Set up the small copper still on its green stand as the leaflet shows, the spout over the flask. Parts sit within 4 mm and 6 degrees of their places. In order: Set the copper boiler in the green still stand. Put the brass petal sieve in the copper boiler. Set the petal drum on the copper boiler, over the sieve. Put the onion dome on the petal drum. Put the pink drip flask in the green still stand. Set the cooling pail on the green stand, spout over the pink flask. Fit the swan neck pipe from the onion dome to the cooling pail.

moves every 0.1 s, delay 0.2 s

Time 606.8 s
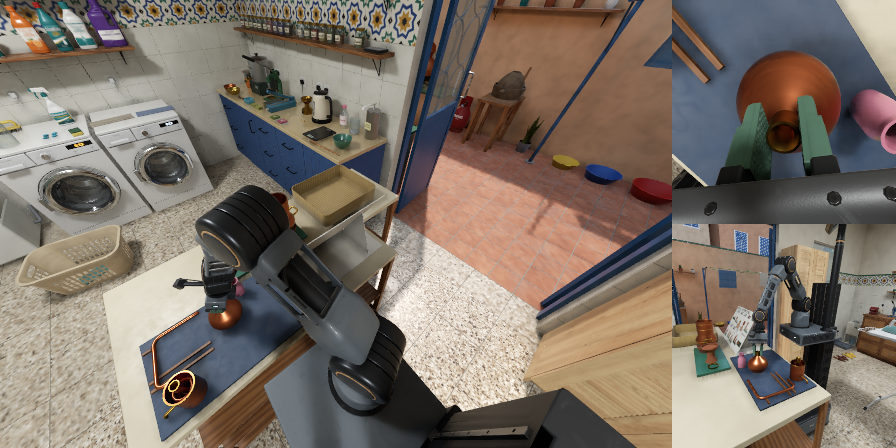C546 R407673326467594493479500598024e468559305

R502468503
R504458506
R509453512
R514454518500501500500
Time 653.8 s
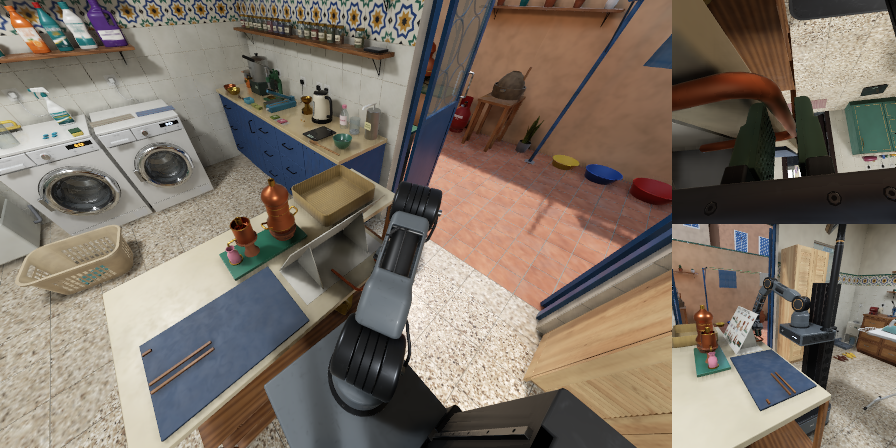C546 R541695367457583465567503426023e545583343

R497500504501500501500
R496500504504500502500
R496500503508500504500
R495500502514501506500
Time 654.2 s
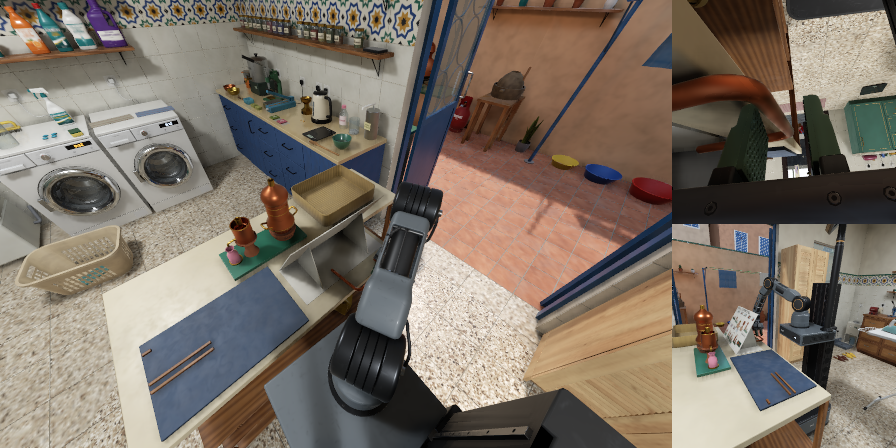C546 R542695367457583464567503426031e545583344

R495499502518501507500
R494498501521501508500
R493496500522501509500
R497499497522503509500
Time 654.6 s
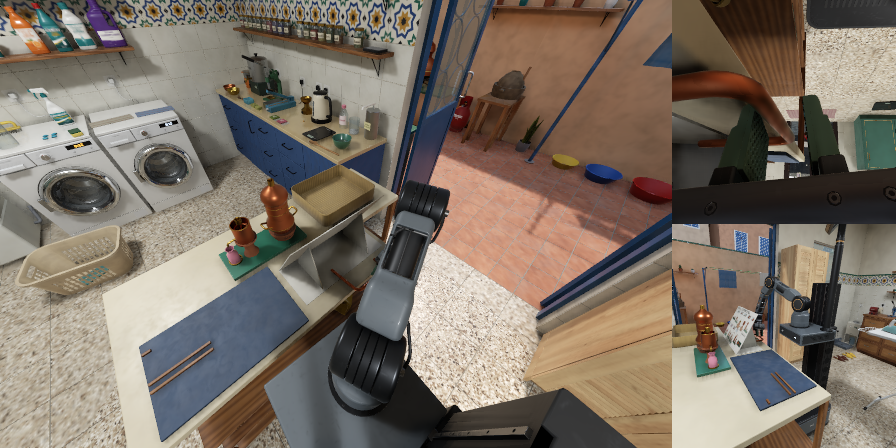C546 R541696366452585478565518426030e547580341

R500500497521504509500
R500500497521504509500
R498500497521505509500
R498501497521505509500
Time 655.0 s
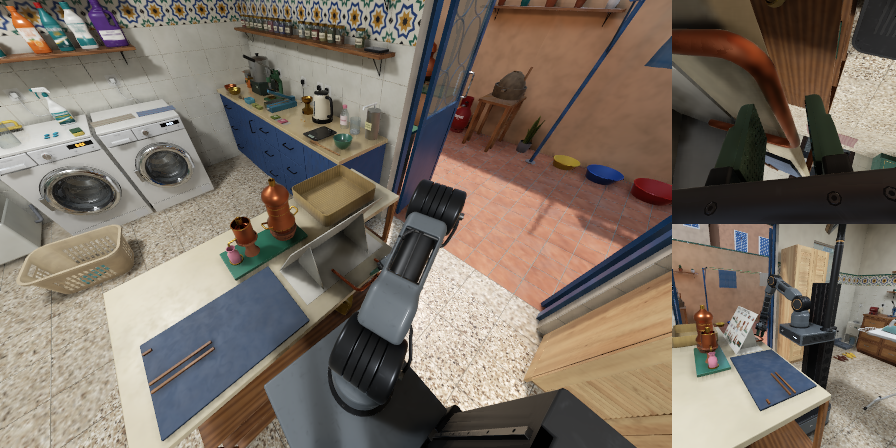C546 R540696366441580506558548434034e552577336

R497501498520506510500
R497501498520506510500
R496501497519506510500
R496501498519507510500
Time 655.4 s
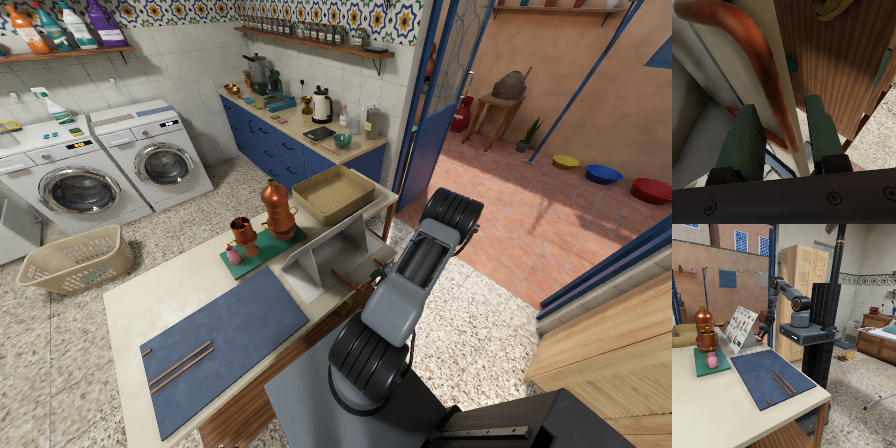C546 R539696364432566533545573449034e560581333

R496501498518507511500
R496501498518508512500
R497501498518508512500
R497501498517508512500
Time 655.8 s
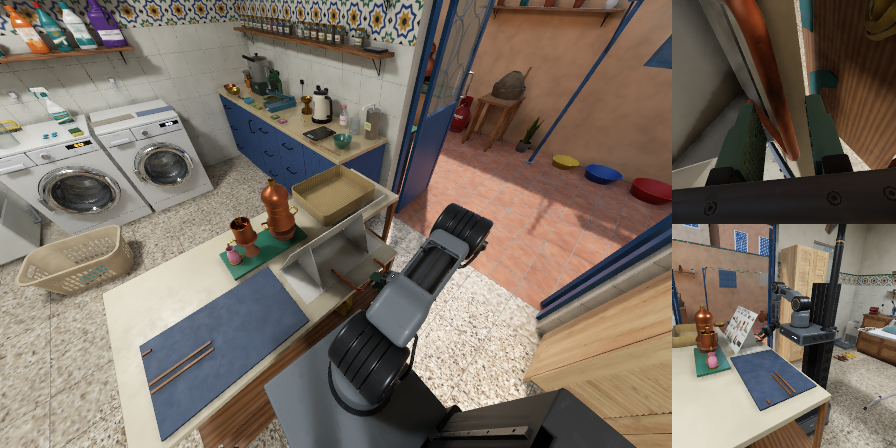C546 R537696363428542555528590468034e568591331

R497500498516508513500
R497500498516506514500
R498500498517504514500
R499500499516502513500
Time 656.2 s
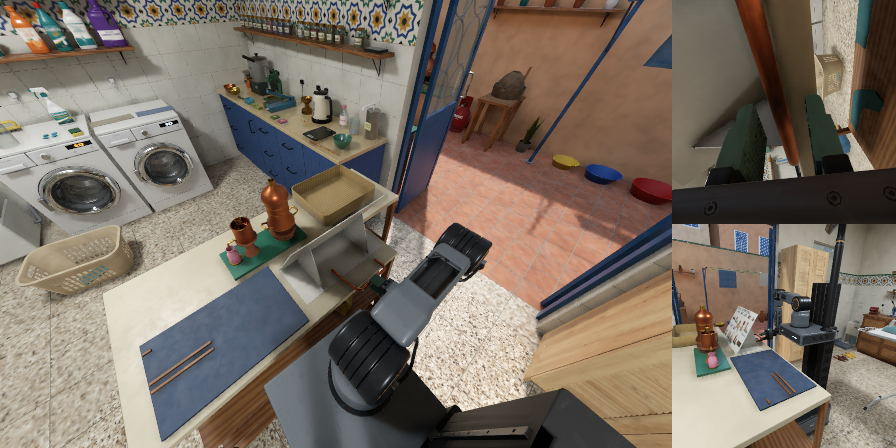C546 R536697363431513571508599490034e574606330

R499500500514501512500
R499500500510500510500
R500500499507500507500
R500500499
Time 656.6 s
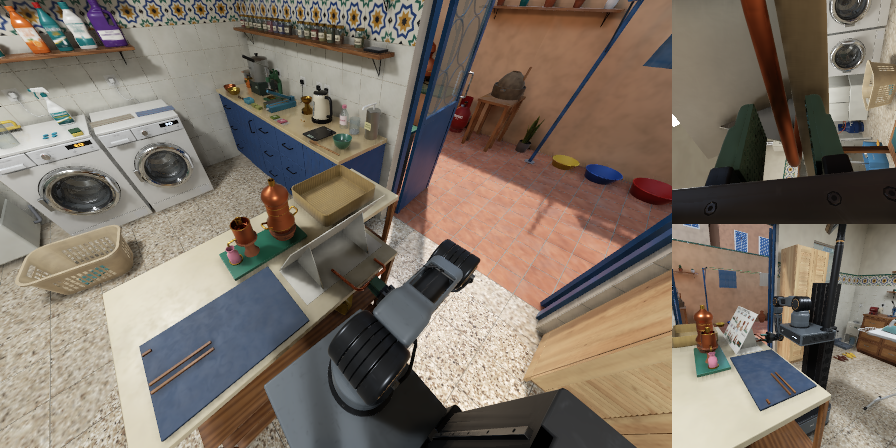C546 R536697362434483573489599513034e574621331

R500500500501500501500
hold
hold
R498499502
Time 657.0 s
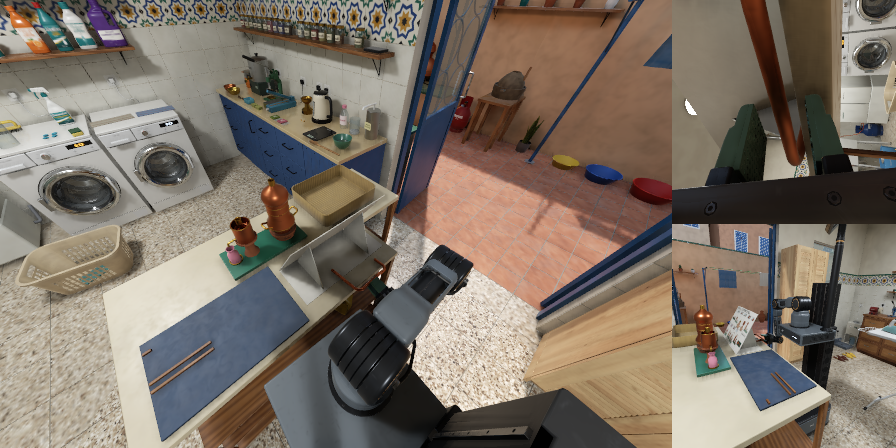C546 R536697362435474572482597519034e573626331

R496498504
R495497505
R496497504
R498498503
hold
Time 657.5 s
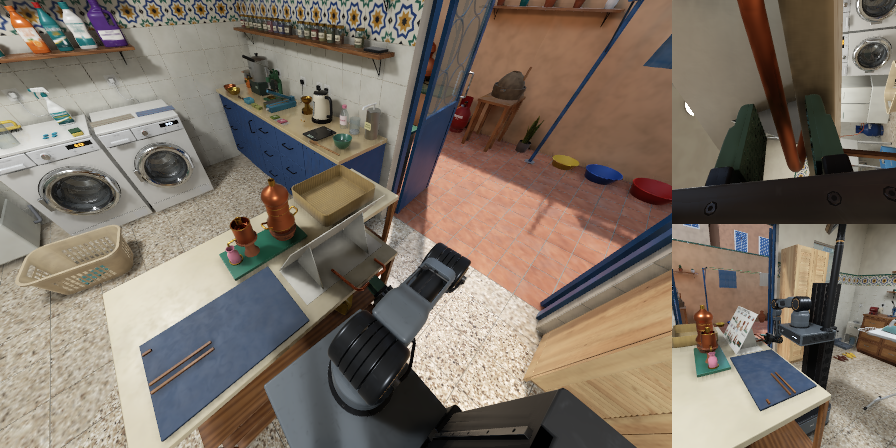C546 R534696363435474572482597519034e572625332

R500500500
R500500500500500500466
hold
hold
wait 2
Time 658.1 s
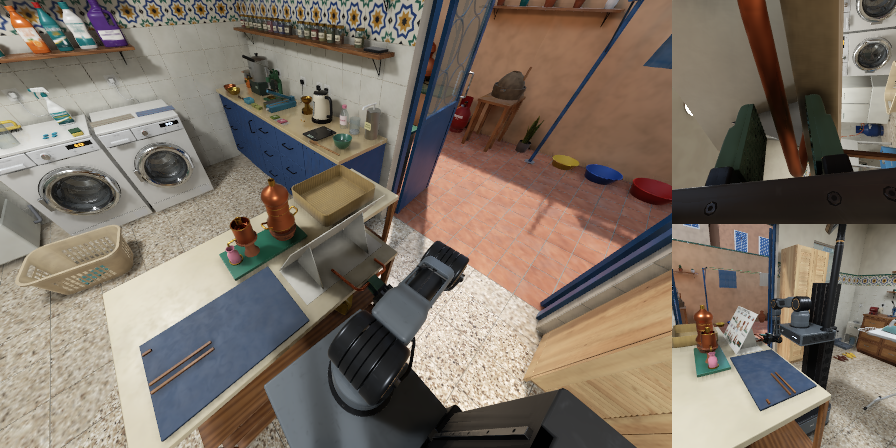C546 R534695364435474572482597519034e571624333

hold
hold
hold
hold
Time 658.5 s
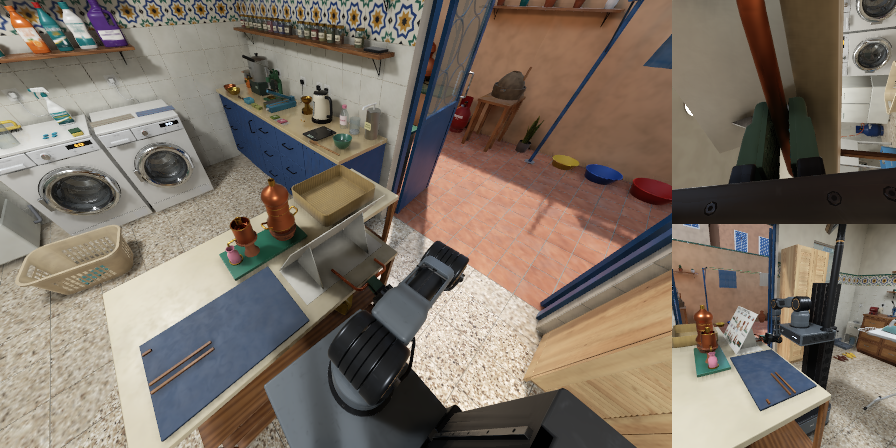C546 R534695364435474572482597519012e571624333

hold
R501491498
R503480496
R505469495498498498500
R505462496495496497500
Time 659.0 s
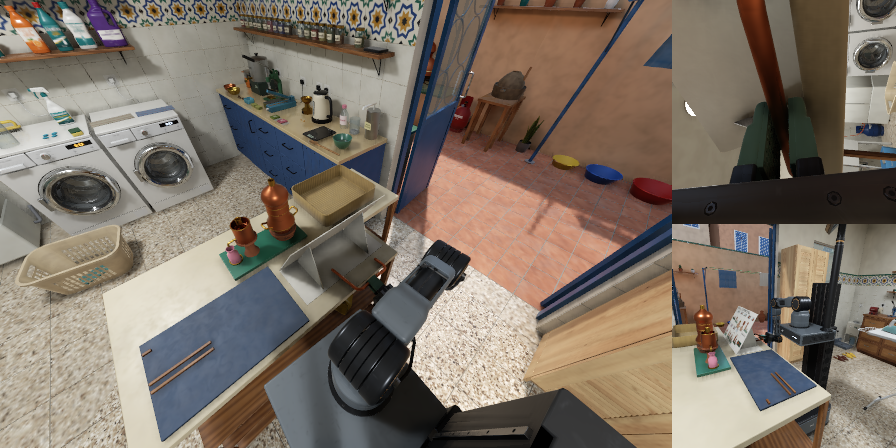C546 R534693364435474572483597519011e571623333

R505456496491493495500
R504452496488490493500
R503448496488490492500
R501446496488490492500
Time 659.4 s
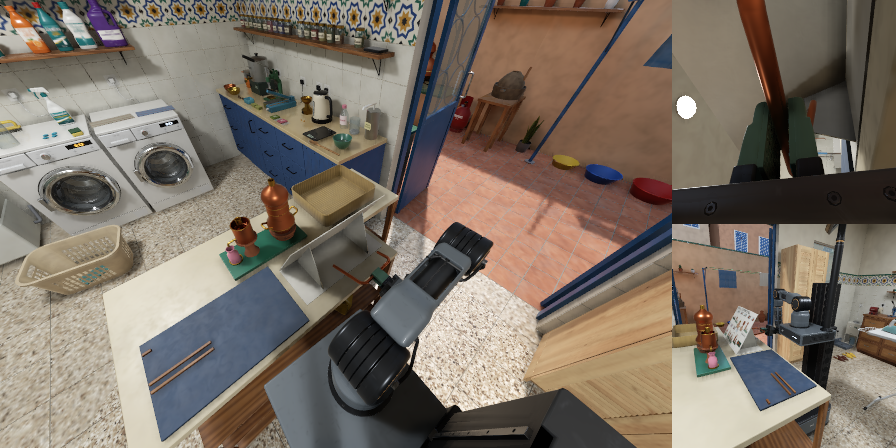C546 R536676362429486569488599508011e574603330

R497445496489491493500
R495445496489492492500
R492446496489494491500
R491446497489495490500
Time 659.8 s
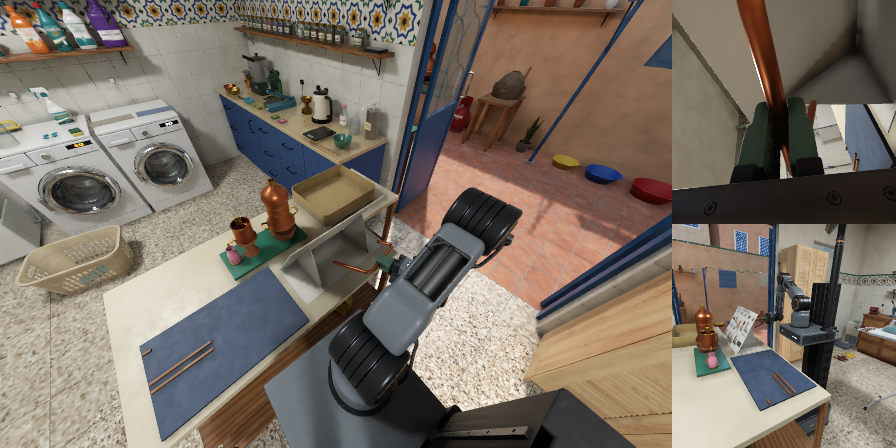C546 R536654360420507559500599489011e565571320

R490446497489495490500
R489446497489495490500
R487446497489495490500
R484447498489495490500
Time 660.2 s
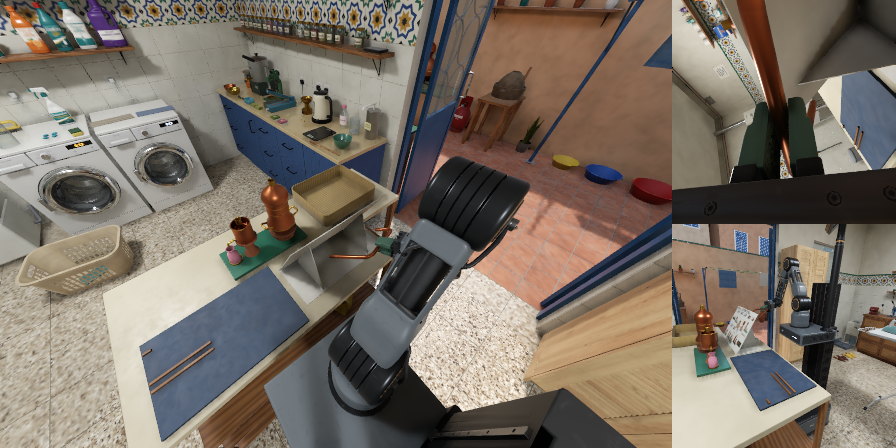C546 R532631358418529550516595472011e544547305

R480450501489496490500
R474453505489496490500
R467459509489496489500
R462465513490498489500
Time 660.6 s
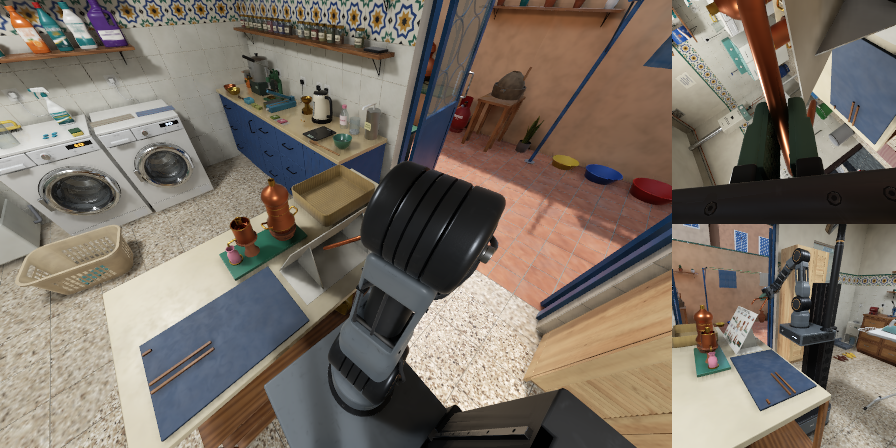C546 R524609358422549538533585459011e522538286

R457474517492501488500
R454483520494503487500
R452492523496504488500
R451498525496504489500
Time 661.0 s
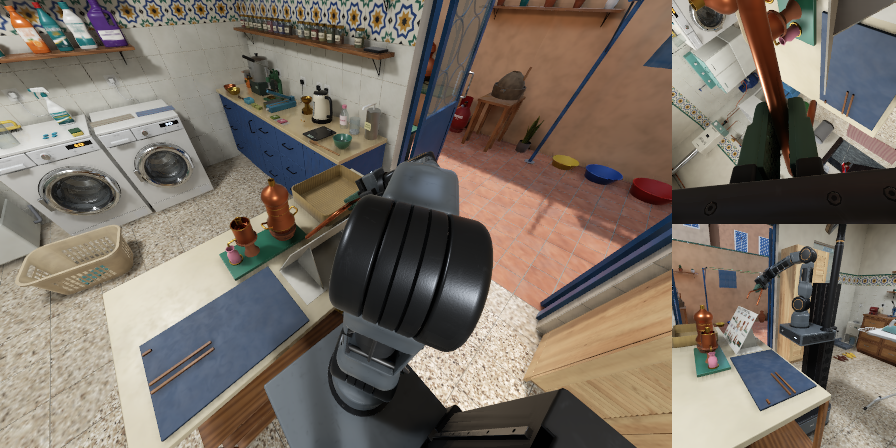C546 R507596364432567529548571449011e514537274

R450503526496504490500
R450505526497503490500
R450506525497503490500
R451507525496503490500
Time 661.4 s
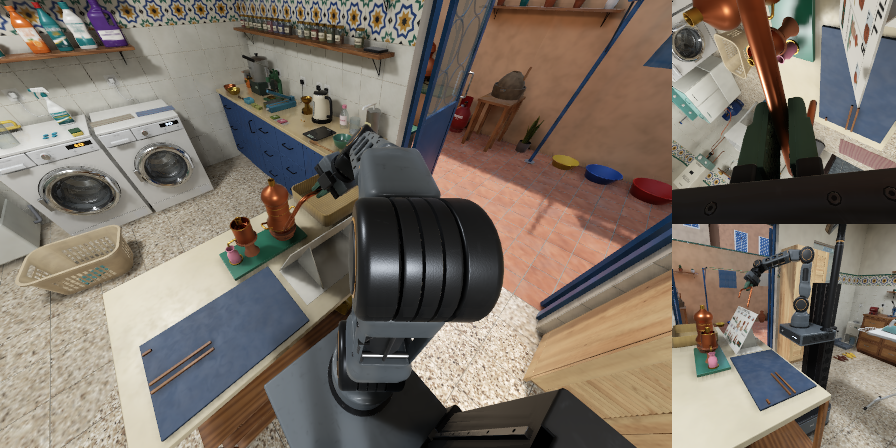C546 R486595374446579529556559442011e516537276

R451508526496504490500
R451508525496504488500
R454508522495504486500
R458508519495505486500
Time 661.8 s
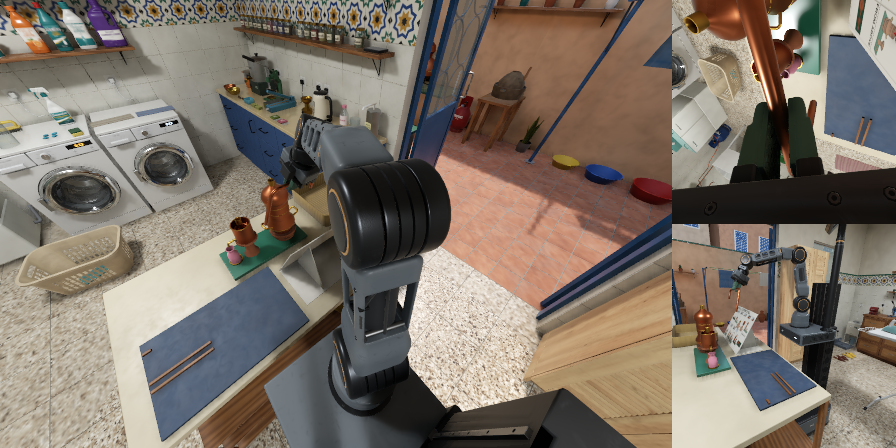C546 R465597384461588527561547436011e512538290

R462508516497504489500
R466507513499502492500
R468508508500502492500
R469509505500502492500
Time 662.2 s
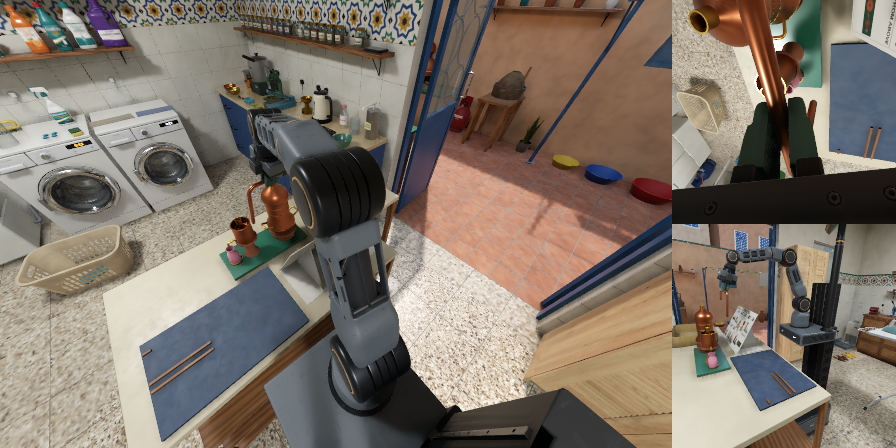C546 R448600392479595523565531431011e501544306

R477508500500501493500
R487505497500501494500
R496502496
R499501498500500499500
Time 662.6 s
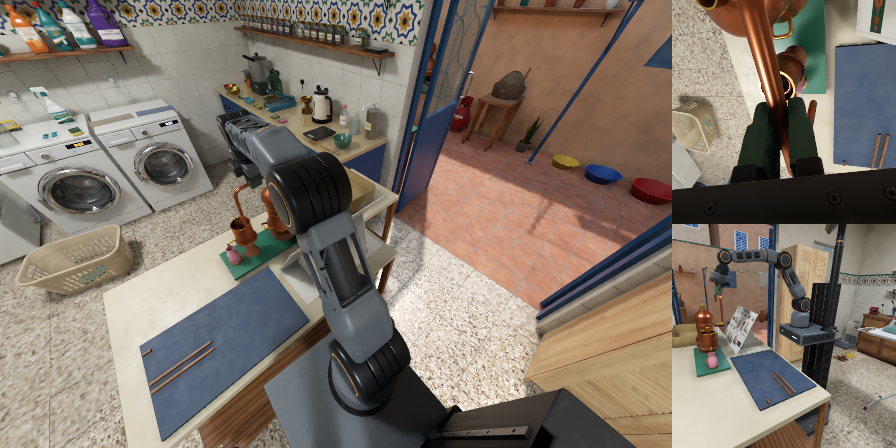C546 R437603393491597524566524429011e491550313

R500500500
hold
R500498500
R499493502
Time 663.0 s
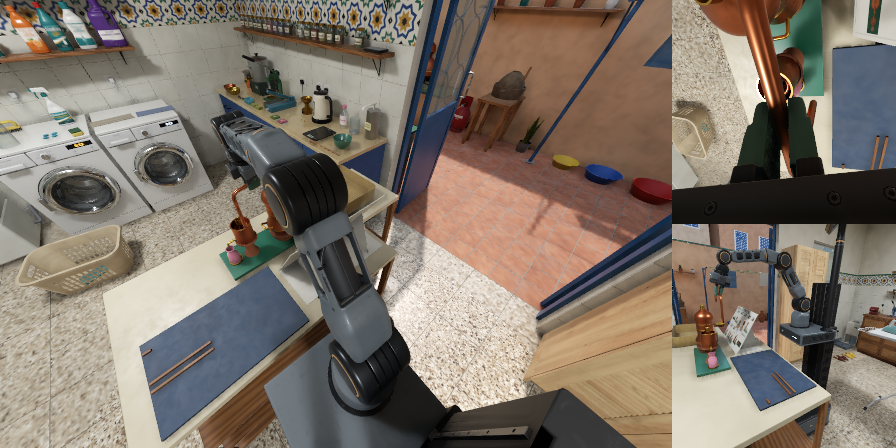C546 R436604393493597524567523429011e490550313

R496487505
R490489512
R483497519
R480506523
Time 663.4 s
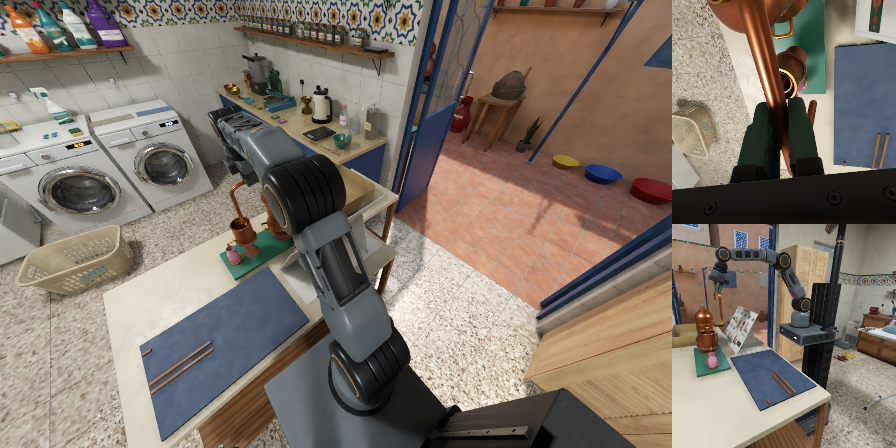C546 R434600394492597524566523429011e489551314

R480512523
R484512519500500500500
R488511514
R491510510
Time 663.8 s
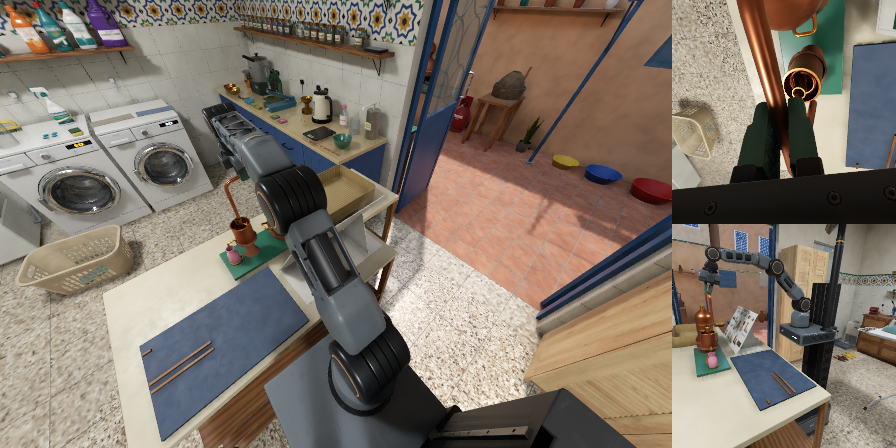C546 R426603403493597523566522429011e482561323

R494510507
hold
R500502501
hold
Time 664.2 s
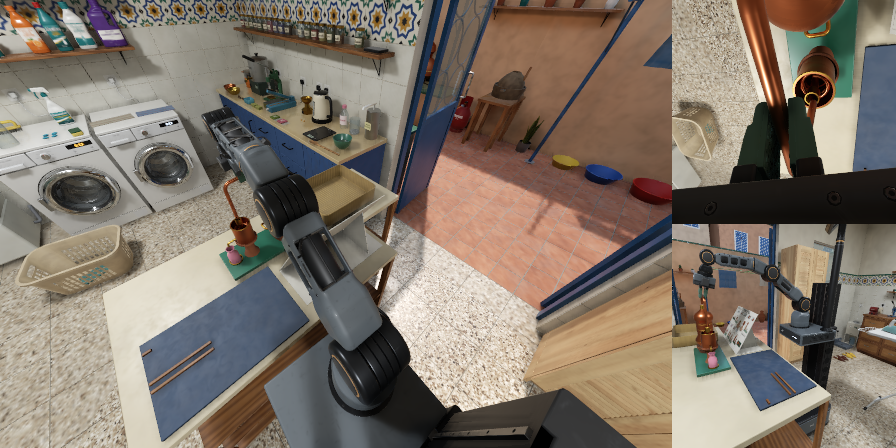C546 R423607407493597523566522429011e477570329

R500500500
hold
R500500500
R500501501
R501503501
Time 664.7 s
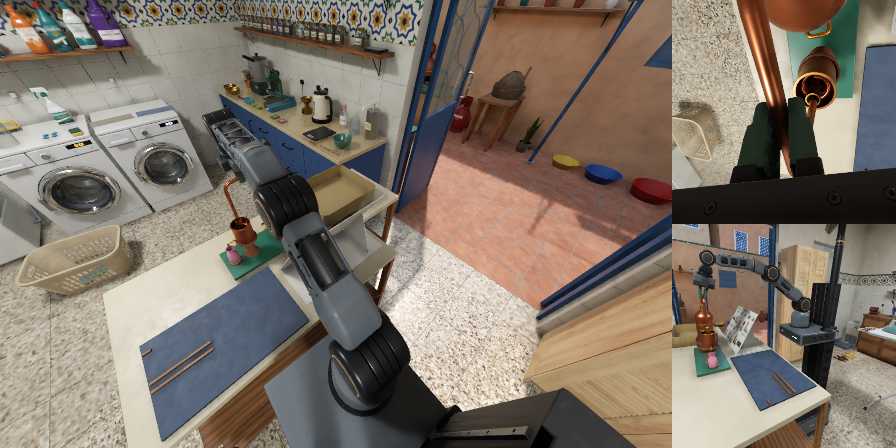C546 R423607407493597523566522429011e477570329

R501505500
R500504500
R500504500
R500505500
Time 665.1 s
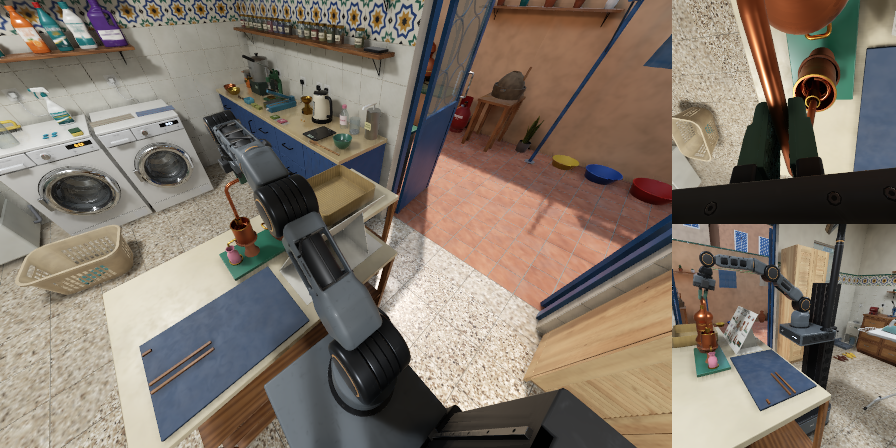C546 R423609408493597523566522429011e477570329

R500505500
R500505500
R500505500
R500505499
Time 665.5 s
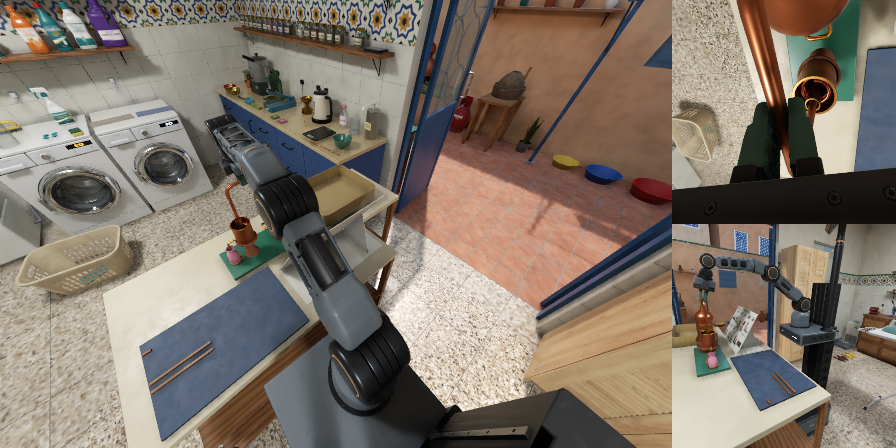C546 R423611408493597523566522429011e477570329

R500504499
R500504500
R500504500
R501505500
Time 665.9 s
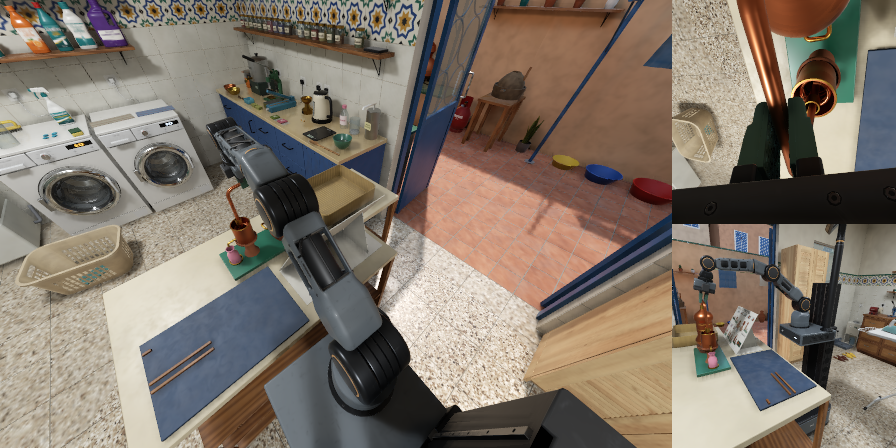C546 R423613408493597523566522429011e477569329

R501505500
R500500500500500500500
hold
hold
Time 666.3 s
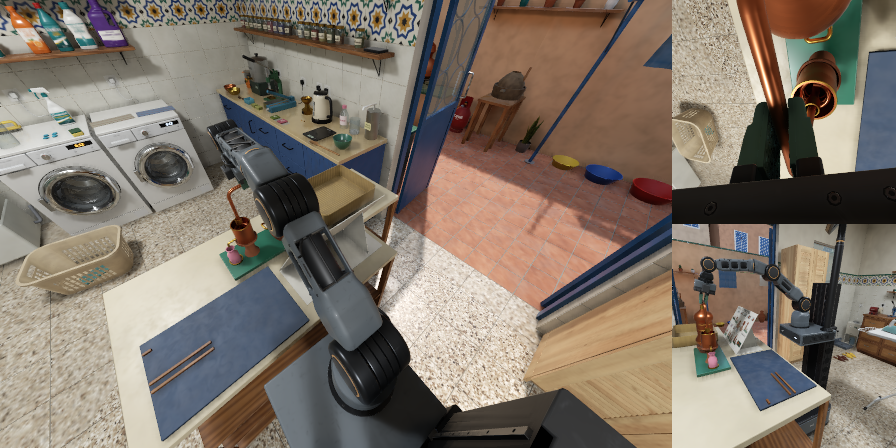C546 R423614408493597524567523429011e477569329

hold
hold
hold
R500500500500500500519
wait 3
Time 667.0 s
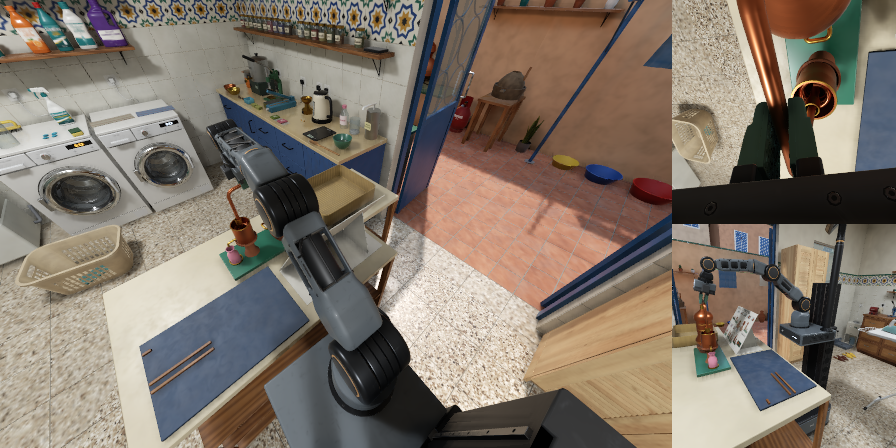C546 R423614408493597524567522429011e477569329

hold
hold
hold
R501495499
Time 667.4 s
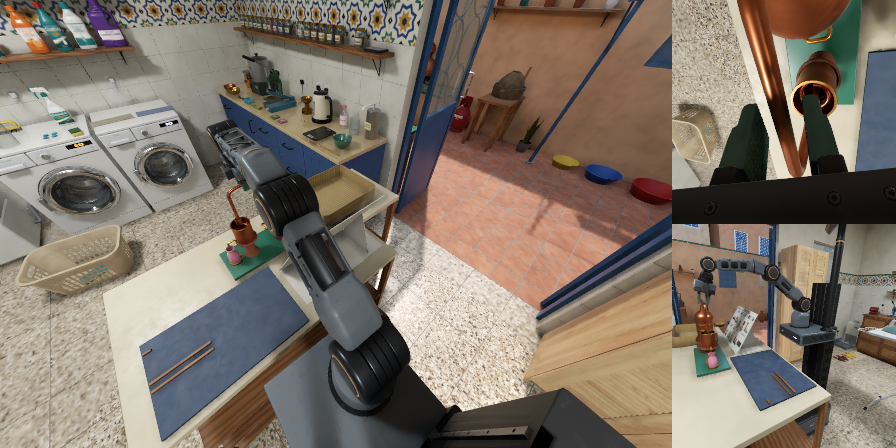C546 R423614408493597524567522429030e477569329

R501487497
R504479495
R507476495500500500530
R516477497
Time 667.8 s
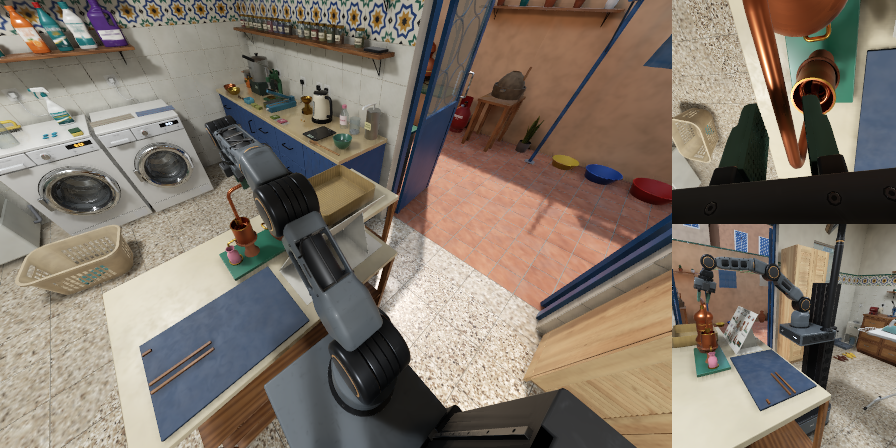C546 R423611407493597524567523429030e478568328

R526480499
R535483500
R539484501
R540484501
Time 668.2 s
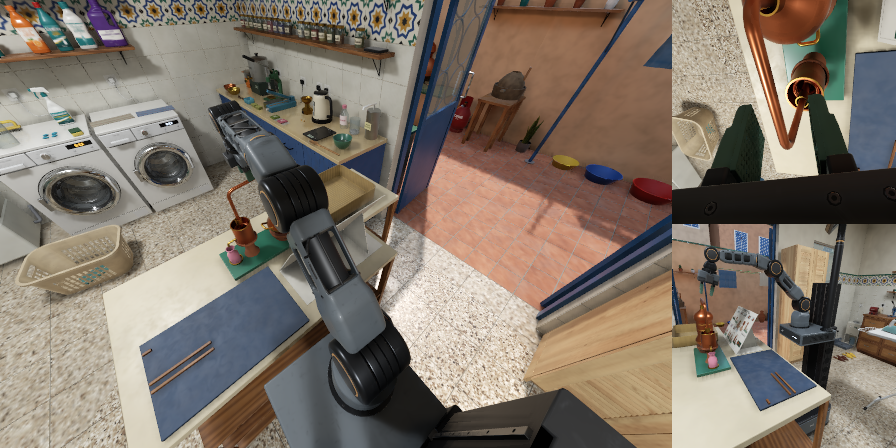C546 R432602406493597524567523429042e482563325

R540484502
R539484502
R537485501
R530488501
